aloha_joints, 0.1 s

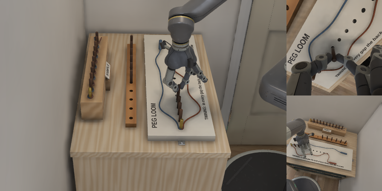R joints -45 20 4 110 -21 62 137, 387 356 904, -1 -6 -100, -22 -97 6, 6, tips 0 -16 175, 30 103 174, 0 13 178, -30 103 173. Torso joints 668. Base. Camera -327 1425 1862, 50 -60 -62, -76 -65 2
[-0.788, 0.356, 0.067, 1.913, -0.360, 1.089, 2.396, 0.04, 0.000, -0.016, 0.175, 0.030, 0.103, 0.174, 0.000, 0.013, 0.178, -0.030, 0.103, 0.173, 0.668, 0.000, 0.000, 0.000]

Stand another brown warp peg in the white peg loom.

[-0.789, 0.366, 0.067, 1.914, -0.360, 1.079, 2.403, 0.00, 0.000, -0.003, 0.169, 0.030, 0.108, 0.169, 0.000, -0.009, 0.168, -0.030, 0.109, 0.170, 0.668, 0.000, 0.000, 0.000]
